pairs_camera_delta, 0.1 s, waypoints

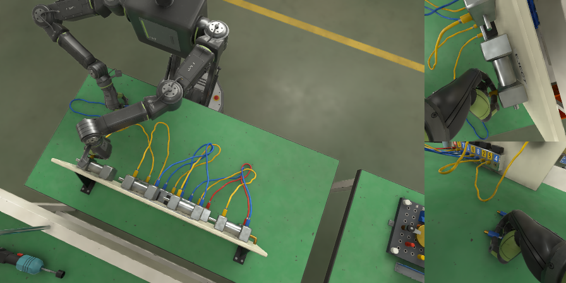R -414 -165 1342, 43 25 87, -8 97 -24, 1, tips 18 35 105, 19 57 107, 7 45 63, -10 43 56, -22 42 51. L -477 54 1084, -74 20 65, -67 -34 -66, 0, tips 14 -38 105, 19 -59 108, 7 -45 62, -10 -43 56, -22 -42 51. Base. Camera 2110, 0 -24 -97

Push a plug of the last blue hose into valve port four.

R: position x=-1 y=-1 z=+2 rotation rx=+0.0 ry=+0.4 rz=+0.0 grip=-1 thumb thumb_x=+2 thumb_y=+23 thumb_z=-15 index index_x=+5 index_y=-21 index_z=-15 middle middle_x=+0 middle_y=-1 middle_z=+2 ring ring_x=+0 ring_y=+0 ring_z=+0 little little_x=+1 little_y=-2 little_z=+2 | L: position x=+0 y=-2 z=+0 rotation rx=+0.6 ry=-0.1 rz=-0.4 grip=+1 thumb thumb_x=+7 thumb_y=-20 thumb_z=-14 index index_x=+5 index_y=+23 index_z=-16 middle middle_x=+0 middle_y=+1 middle_z=+2 ring ring_x=+0 ring_y=+0 ring_z=+0 little little_x=+0 little_y=+0 little_z=+0 | base forward=-1 left=+0 turn_left=+0.0
